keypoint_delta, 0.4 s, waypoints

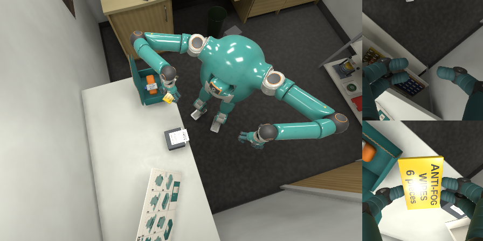R -81 961 440, -5 100 -8, 85 0 -52, 51, tips 0 -34 134, 12 34 135, -12 33 135. L 368 977 162, -2 100 -3, 85 0 -52, 40, tips 0 29 129, 12 -28 131, -12 -28 131. Base. Camera 1145, -1 96 29, 100 1 0

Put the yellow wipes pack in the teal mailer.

R500500500512500493487500509t500504500i500496499m500496499 L500500501496500501504500496t500500500i500499499m500500500 B494461356
